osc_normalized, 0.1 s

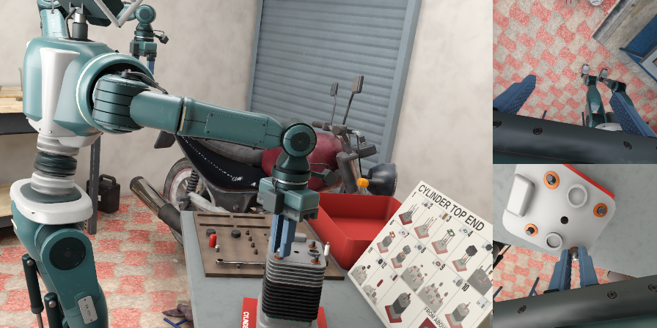R 198 -669 202, 0 -1 -100, 10 -100 1, 12. L 356 348 372, 0 0 -100, 0 -100 0, 110. Base. Camera -396 -1345 592, 57 78 -26, 82 -56 12

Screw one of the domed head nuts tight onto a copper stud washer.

[0.000, 0.000, 0.000, 0.000, 0.001, 0.328, 0.60, 0.000, 0.000, 0.000, 0.000, 0.000, 0.000, -1.00, 0.000, 0.000, 0.000]
